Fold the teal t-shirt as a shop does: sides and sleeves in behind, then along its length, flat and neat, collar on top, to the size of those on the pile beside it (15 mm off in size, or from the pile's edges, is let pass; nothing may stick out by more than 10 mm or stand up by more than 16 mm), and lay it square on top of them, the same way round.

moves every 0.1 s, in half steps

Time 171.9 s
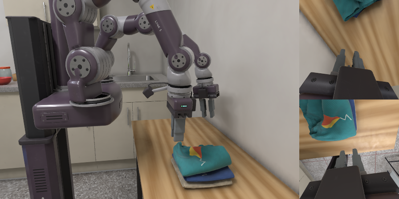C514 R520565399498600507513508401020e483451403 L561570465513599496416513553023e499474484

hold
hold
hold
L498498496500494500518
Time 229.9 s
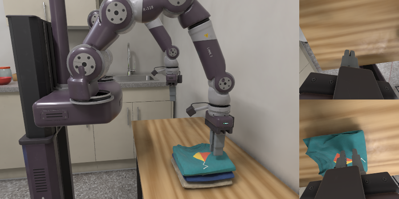C514 R554584411499600500514500401018e519468410 L528563506504600500478501402002e481453504

R504548503
R498540500
R498526500
R498512500
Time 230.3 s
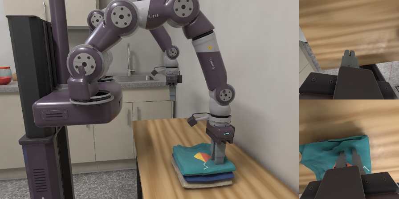C514 R555592412500600500514500401018e522474411 L528563506504600500478501402002e481452504

hold
hold
hold
hold
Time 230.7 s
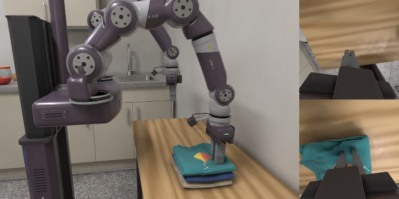C514 R555592412500600500514500401018e522474411 L528563506504600500478501402002e481453504

R496494500
R496480502
R497470506
R495464513
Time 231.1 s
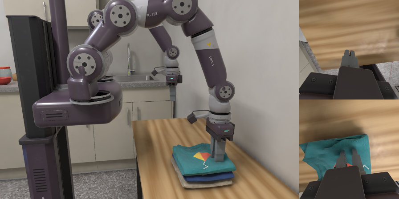C514 R555589412500600500514500401018e521471411 L528563506504600500478501402002e481453504

R494472533
R492484551
R491494558
R490500552
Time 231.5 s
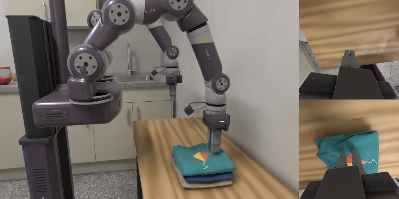C514 R554585421500600500514500401018e518468417 L528563506504600500478501402002e481453504

R492520535
R496540517
R498540504
R498528500
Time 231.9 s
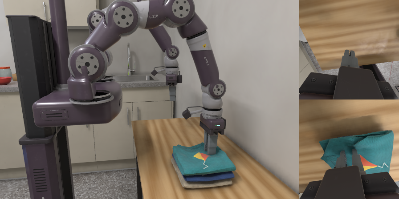C514 R553592426499600500514500401018e521473420 L528563506504600500478501402002e481453504

R498514500
hold
hold
hold
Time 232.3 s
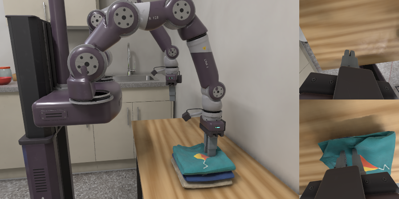C514 R553593426500600499514499401018e521474421 L528563506504600500478501402002e481453504

R498494500
R496482498
R498468498
R498456496
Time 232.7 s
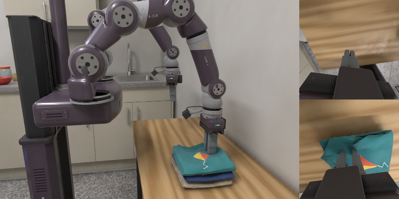C514 R553589426500600500514500401018e520471420 L528563506504600500478501402002e481453504

R495456493
R492462487
R487470475
R482474464
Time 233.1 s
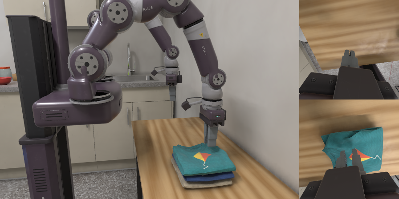C514 R552581423500600500514500401018e516465418 L528563506504600500478501402002e481453504

R474480453
R471482447
R474488453
R480494464
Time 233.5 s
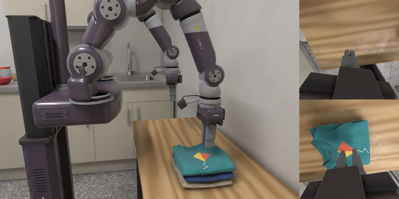C514 R547578413500600500514500401018e512460411 L528563506504600500478501402002e481453504

R488500481
hold
hold
R498498500
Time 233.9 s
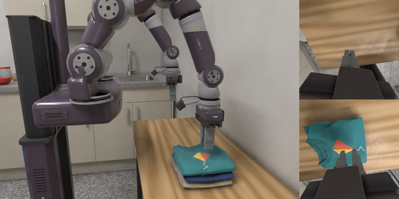C514 R545578410500600500514500401018e512460410 L528563506504600500478501402002e481453504

hold
hold
R498498498
hold
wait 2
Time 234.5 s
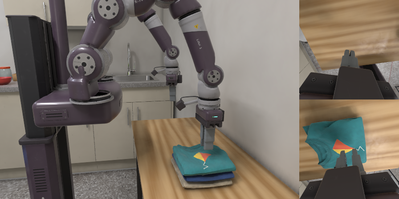C514 R545578410500600500514500401018e512460410 L528563506504600500478501402002e481453504

R498504496500500500493
R497512492
R497524490500500500496
R497532488
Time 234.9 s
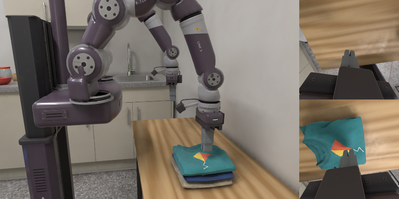C514 R545581409499600500514500401004e513462409 L528563506504600500478501402002e481453504

R497536490
R497536492
R498536496
R498534498
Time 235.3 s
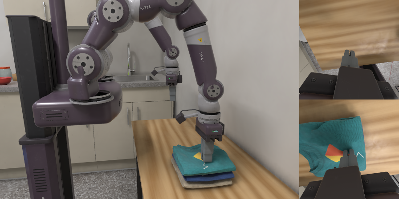C514 R545589407499600500514500401004e517468408 L528563506504600500478501402002e481453504

R498528500
R498518500
R498510500
hold
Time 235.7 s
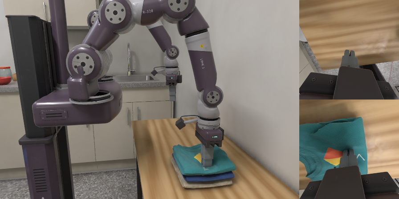C514 R545592407500600500514500401004e519471408 L528563506504600500478501402002e481453504

hold
R498492500
R498476500
R504464503
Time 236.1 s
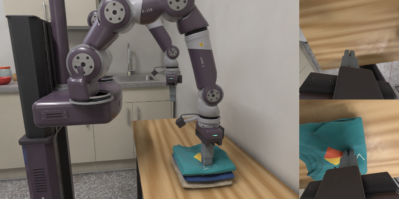C514 R545591407500600500514500401004e518469408 L528563506504600500478501402002e481453504

R511458507
R526468515
R545484523
R560494529
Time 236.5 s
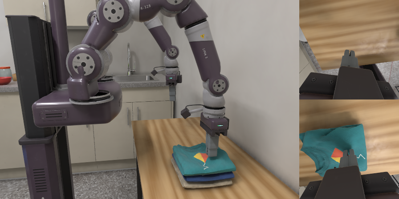C514 R551584410500600500514500401004e517467410 L528563506504600500478501402002e481453504

R566496532
R556496529
R537502522
R516524512500500498500
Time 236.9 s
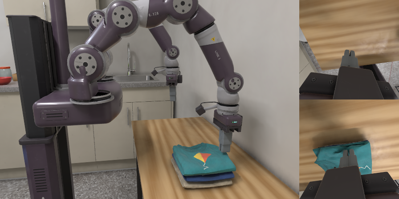C514 R563584416499600500514500401004e522471413 L528563506504600500478501402002e481452504

R499544506
R492546503
R492532501
R494514499
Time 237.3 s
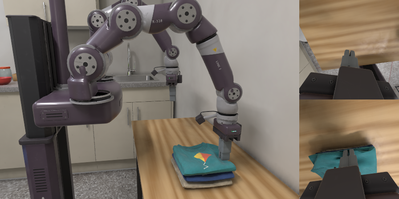C514 R563592417500600500514500401004e524477414 L528563506504600500478501402002e481452504

hold
R494508499
hold
R494504501
R494494499
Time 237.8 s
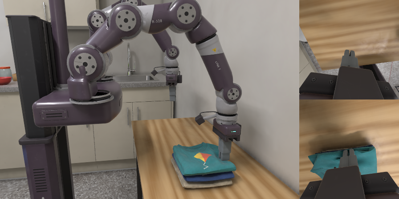C514 R563592417500600500514500401004e524477414 L528563506504600500478501402002e481453504

R494482499
R496464498
R495450495
R491448479
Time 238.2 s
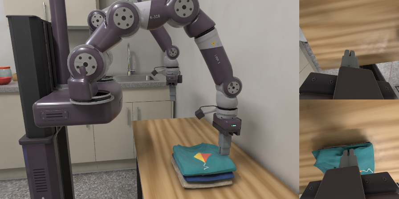C514 R562586416500600500514500401004e522472414 L528563506504600500478501402002e481453504

R489454461
R485460441
R481466428
R481470424
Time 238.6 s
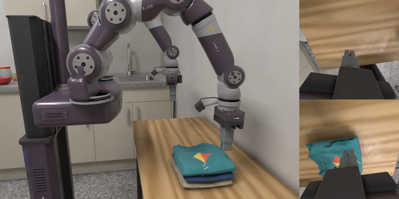C514 R559578405500600500514500401004e517465407 L528563506504600500478501402002e481453504

R479472426
R475476430
R472478433
R472482439
